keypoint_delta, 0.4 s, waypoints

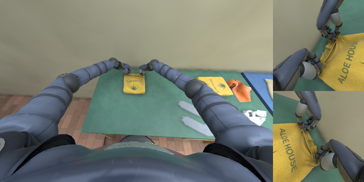R 54 631 566, 0 100 0, -53 0 85, 0, tips 15 46 121, 21 56 125, 4 57 125, -12 55 122, -28 57 109. L -85 630 576, 0 100 1, -61 1 -79, 0, tips 17 -43 122, 21 -58 125, 4 -57 124, -13 -56 122, -28 -58 109. Base. Head 3 58. Camera 1470, 0 85 53, 100 0 0

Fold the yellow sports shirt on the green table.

R500500501509500486491500514t500486503i500505500m500505501r500507500l500508500 L500500500490500487511500513t498512503i499496500m500496501r500494500l500494500 B500500500 E499500
